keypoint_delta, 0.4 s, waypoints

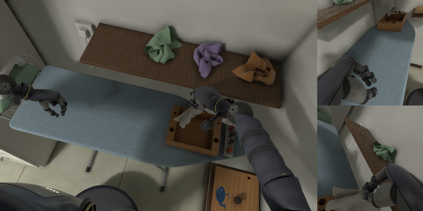R 181 707 385, -13 97 20, -51 -23 83, 0, tips 15 37 125, 24 49 125, 7 52 126, -10 43 56, -22 41 51. L -367 841 394, 23 90 -36, -85 0 -53, 8, tips 15 -35 125, 24 -58 125, 7 -58 125, -10 -40 66, -21 -39 60. Base. Camera 1833, 6 88 47, 100 -7 0

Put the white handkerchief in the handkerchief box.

R525503513505501494505503494t504536483i494483492m498483490r500500500l500500500 L500500500504500503496500498t501500500i500500500m500499500r500500500l500500500 B500500500
